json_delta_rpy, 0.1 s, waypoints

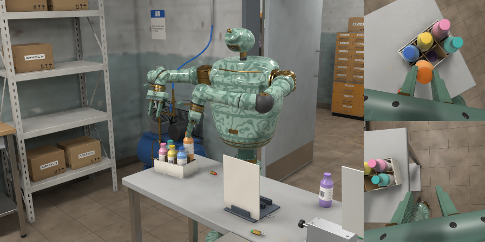R 429 -318 242, 35 0 -94, 1 -100 0, 44. L 491 -49 193, 21 -24 -95, -76 -65 -1, 27. Base. Camera 1972 1072 765, -76 -59 -26, -61 79 -3

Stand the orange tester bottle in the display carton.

{"right": {"position": {"x": -0.6, "y": 0.8, "z": 0.6}}, "left": {"position": {"x": 0.1, "y": -0.2, "z": -31.0}, "rotation": {"roll": -0.4, "pitch": 0.3, "yaw": 0.2}, "grip": 0.19}, "base": {"forward": 0.2, "left": 0.1, "turn_left": 0.0}}
